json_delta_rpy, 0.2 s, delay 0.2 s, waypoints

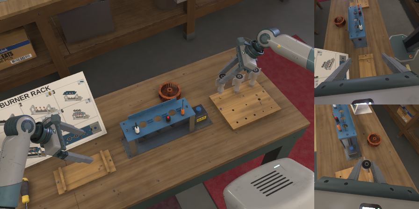R 721 -340 168, 24 52 -82, 91 -42 0, 37. L 633 296 197, 0 -56 -83, -100 0 0, 120. Base. Camera -32 235 1162, 58 -21 -78, -41 -91 -6

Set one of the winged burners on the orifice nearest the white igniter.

{"right": {"position": {"x": -18.0, "y": 89.9, "z": 82.2}, "rotation": {"roll": -0.3, "pitch": 0.2, "yaw": 0.0}, "grip": 0.00}, "left": {"position": {"x": -0.4, "y": 0.3, "z": -0.2}, "rotation": {"roll": 0.1, "pitch": -0.7, "yaw": -0.6}}, "base": {"forward": 0.6, "left": 0.6, "turn_left": 0.0}}
